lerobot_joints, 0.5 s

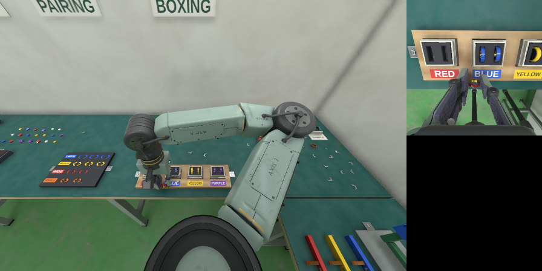R joints 43 102 -75 143 -71 90 -79, 468 144 39, -1 0 -100, 0 -100 0, 24. Torso joints 574. Base. Head 0 45. Camera 237 0 506, 71 0 -71, 0 -100 0
{"j1.pos": 43.3, "j2.pos": 101.8, "j3.pos": -74.8, "j4.pos": 142.6, "j5.pos": -70.5, "j6.pos": 89.6, "j7.pos": -79.1, "grip.pos": 20, "t1.pos": 574.0, "forward.pos": 0.0, "left.pos": 0.0, "turn_left.pos": 0.0, "pan.pos": -0.1, "tilt.pos": 45.0}

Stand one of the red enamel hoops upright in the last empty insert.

{"j1.pos": 43.0, "j2.pos": 105.3, "j3.pos": -70.2, "j4.pos": 139.4, "j5.pos": -65.0, "j6.pos": 90.9, "j7.pos": -72.7, "grip.pos": 18, "t1.pos": 574.0, "forward.pos": -0.2, "left.pos": 0.0, "turn_left.pos": 0.0, "pan.pos": -0.1, "tilt.pos": 44.9}
